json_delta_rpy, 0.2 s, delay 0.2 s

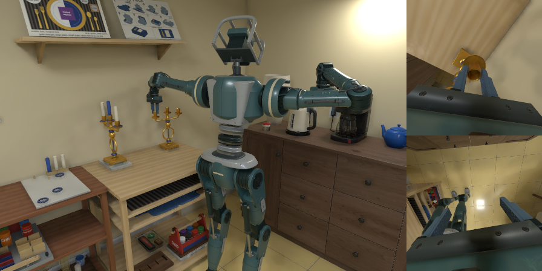R 300 -335 409, 0 0 -100, 0 -100 0, 110. L 159 780 295, 0 0 -100, -17 99 0, 29. Base. Camera -1143 -745 696, 74 61 -28, 63 -77 -2

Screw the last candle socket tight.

{"left": {"position": {"x": -0.8, "y": -0.5, "z": -0.1}, "rotation": {"roll": 0.0, "pitch": 0.0, "yaw": -23.9}, "grip": 0.16}}
